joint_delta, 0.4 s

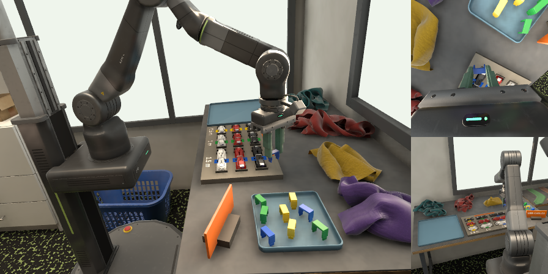R joints 13 49 69 0 62 44, 620 -200 84, 0 0 -100, -84 -55 0, 28. Torso joints 422. Base. Camera 510 -841 433, -10 90 -41, 99 6 -11

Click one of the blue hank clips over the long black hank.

R457467568498466714472 B500500500
